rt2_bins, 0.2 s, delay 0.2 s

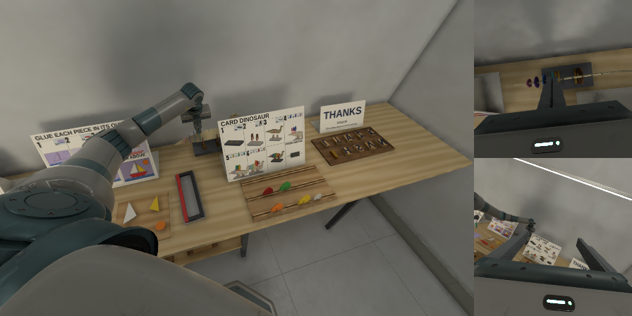R 396 -360 646, 50 86 -7, 85 -48 21, 128. L 675 543 146, 22 22 -95, 71 -70 0, 2. Base. Head 27 49. Camera 124 35 776, 58 30 -76, 46 -89 0

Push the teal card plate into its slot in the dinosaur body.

0 128 128 128 128 128 128 0 128 128 128 127 128 128 254 128 128 128 128 128
